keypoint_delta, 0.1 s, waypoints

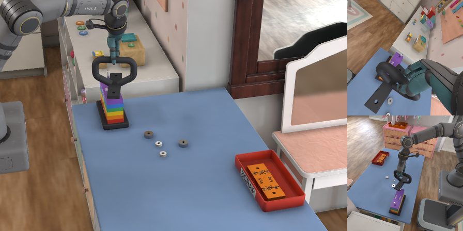R -178 811 1671, 0 96 -27, -1 27 96, 15, tips 12 26 104, 20 53 106, 5 54 105. Base. Camera 1081, 1 52 85, 100 -2 0

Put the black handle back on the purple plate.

R474493582517504517510495487t501513496i499491497m500493497 B499501500
